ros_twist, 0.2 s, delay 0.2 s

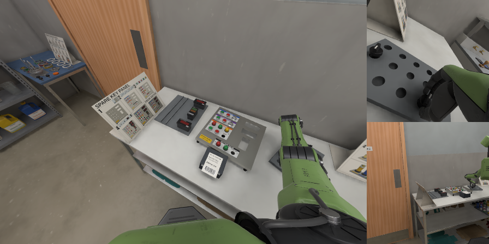R 376 -629 45, 0 0 -100, -90 -43 0, 28, tips 15 24 124, 24 68 125, 6 66 126, -10 40 66. Base. Camera 127 -9 701, 64 -7 -76, -10 -99 0

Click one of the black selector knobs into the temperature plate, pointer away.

twist: {linear: {x: 0.000, y: 0.000, z: 0.000}, angular: {x: 0.00, y: 0.00, z: 0.00}}
gripper: {position: 0.010}
thumb: {thumb_x: 0.000, thumb_y: -0.003, thumb_z: 0.001}
index: {index_x: 0.000, index_y: 0.006, index_z: 0.001}
middle: {middle_x: 0.000, middle_y: 0.007, middle_z: -0.003}
ring: {ring_x: 0.000, ring_y: 0.000, ring_z: 0.000}
cmd_vel: {linear: {x: 0.000, y: 0.000}, angular: {z: 0.00}}
